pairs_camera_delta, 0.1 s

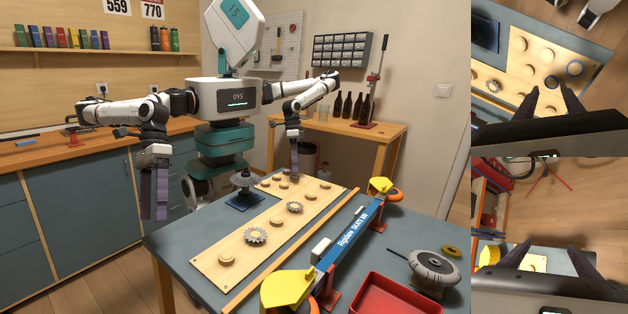R -201 142 600, 4 99 -16, -61 16 78, 96. L 254 50 1049, 8 99 9, 26 -11 96, 56. Base. Camera 481, 0 -93 -36

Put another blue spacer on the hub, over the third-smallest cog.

R: position x=+0 y=+1 z=+0 | L: position x=+1 y=+11 z=+2 rotation rx=+9.2 ry=-1.1 rz=+2.7 grip=+1
